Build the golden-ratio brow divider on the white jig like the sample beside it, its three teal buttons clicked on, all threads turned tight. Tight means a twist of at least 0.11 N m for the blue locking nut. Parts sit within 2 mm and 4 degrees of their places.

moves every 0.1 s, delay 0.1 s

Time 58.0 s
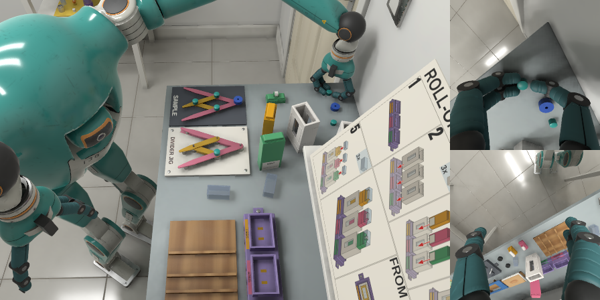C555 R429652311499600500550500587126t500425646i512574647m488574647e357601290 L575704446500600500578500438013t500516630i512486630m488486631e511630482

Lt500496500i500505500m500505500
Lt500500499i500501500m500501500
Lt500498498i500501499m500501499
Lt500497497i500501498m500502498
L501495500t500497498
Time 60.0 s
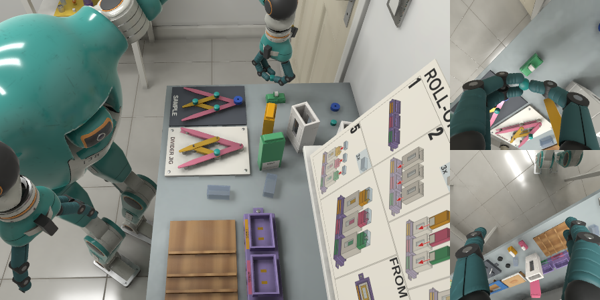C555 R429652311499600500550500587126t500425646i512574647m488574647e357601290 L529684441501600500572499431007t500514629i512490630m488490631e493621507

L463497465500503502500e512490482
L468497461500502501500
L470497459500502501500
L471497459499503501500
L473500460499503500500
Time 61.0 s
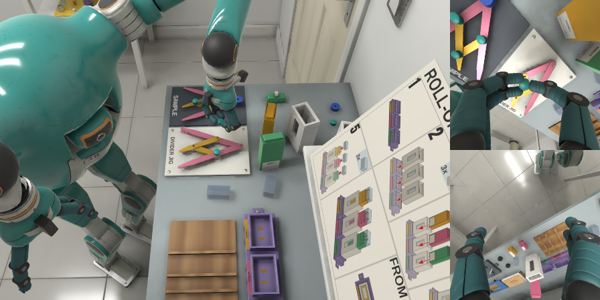C555 R429652311499600500550500587126t500425646i512574647m488574647e357601290 L495687403500600501565500424007t500514629i512490630m488490631e508614475

L498516498
L500508500
L500503500
hold
hold
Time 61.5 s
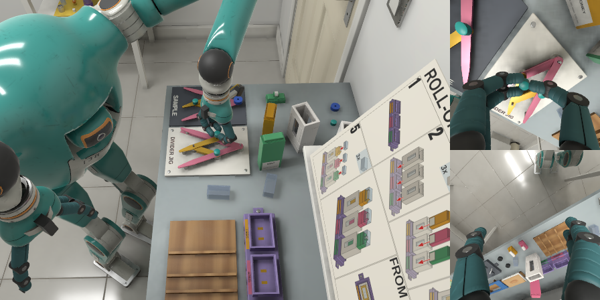C555 R429652311499600500550500587126t500425646i512574647m488574647e357601290 L494694401500600500564500423007t500514629i512490630m488490631e510617471

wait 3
L500501502501500501500
L500502503502500502500
L500503502502500502500
L499503500
L500503500
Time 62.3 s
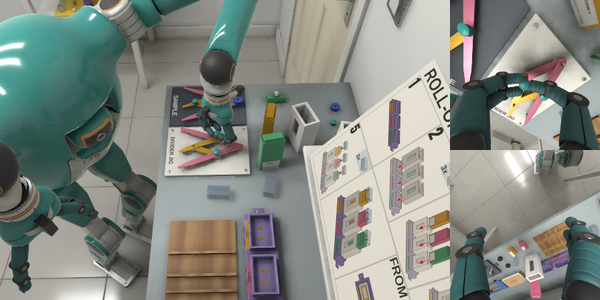C555 R429652311499600500550500587126t500425646i512574647m488574647e357601290 L494695402498600502564503423007t500514629i512490630m488490631e511617471

L500503500
L500503500
L500504500
L500504500
L500503500
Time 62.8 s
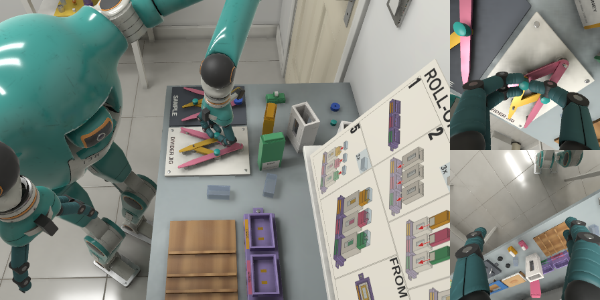C555 R429652311499600500550500587126t500425646i512574647m488574647e357601290 L494697402498600502564503423007t500514629i512490630m488490631e511618471

L500502500
hold
L500501500
hold
Li500503498m500503498
hold
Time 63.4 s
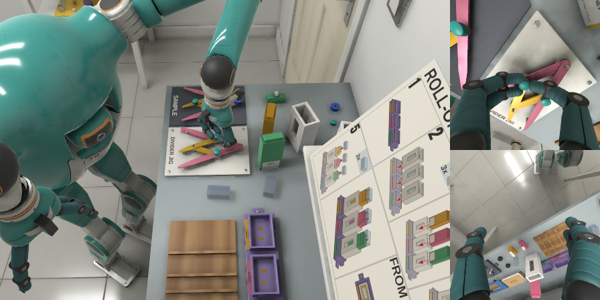C555 R429652311499600500550500587126t500425646i512574647m488574647e357601290 L494698402498600502564503423007t500514629i512491630m488490631e511619471

Lt500498500i500502499
Lt500499500i500501500m500501500
Lt500501500i500499501m500499501
Lt500502499i500497500m500497500
Lt500504500i500496500m500496500
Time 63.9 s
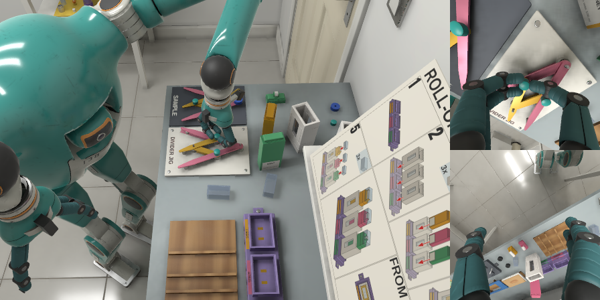C555 R429652311499600500550500587126t500425646i512574647m488574647e357601290 L494698402498600502564503423007t500515630i512490630m488490631e511619471

Lt500505500i500495500m500495500
Lt500503500i500494500m500494500
Lt500501500i500496500m500496500
Lt500499500m500498500
hold
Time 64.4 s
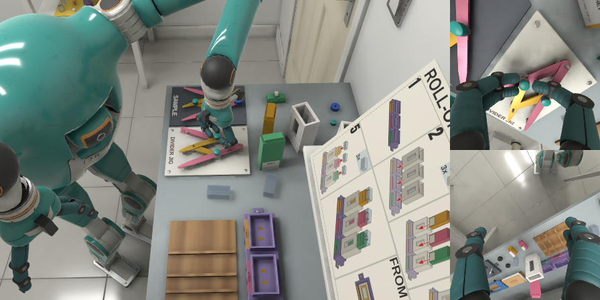C555 R429652311499600500550500587126t500425646i512574647m488574647e357601290 L494698402498600502564503423019t500519629i512484630m488483631e511619471

L500499500
L500496500
L500492500
L499491501499500499500e496491504
L498491503498500498500e495492505
L495494505
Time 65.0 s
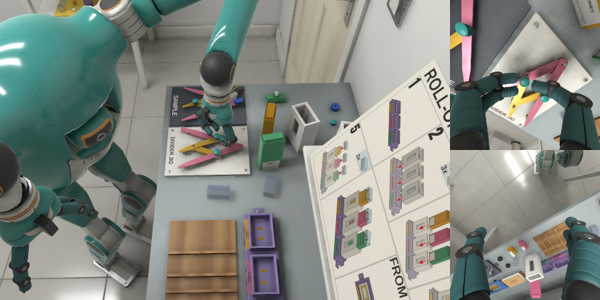C555 R429652311499600500550500587126t500425646i512574647m488574647e357601290 L494695402499600501564502423018t500518629i512483630m488483631e510617471

L494498508
L495501506
L498502503
L499504501
L500505500
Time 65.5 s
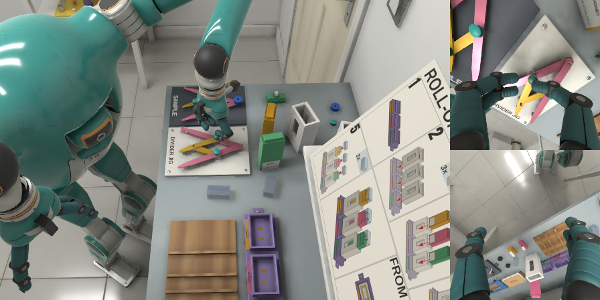C555 R429652311499600500550500587126t500425646i512574647m488574647e357601290 L492694405500600500564500423018t500518629i512483630m488483631e509616475

L500505500
L500505500
L500506501
L499506501t500501502
hold
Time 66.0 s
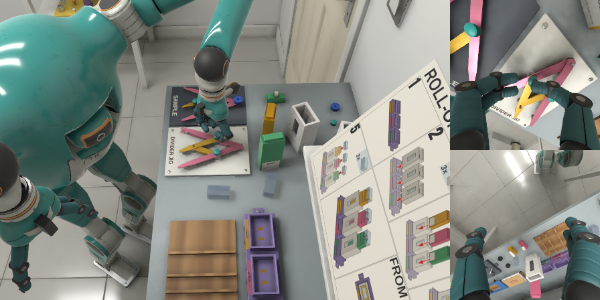C555 R429652311499600500550500587126t500425646i512574647m488574647e357601290 L492696404500600500564499423017t500517628i512483630m488483631e510617474

L499505502t500502503
Lt500503504
hold
Lt500503505
hold
L500504501t500506505i500497500m500498500
L500495502t500507505
L502486504t500508505m500498500
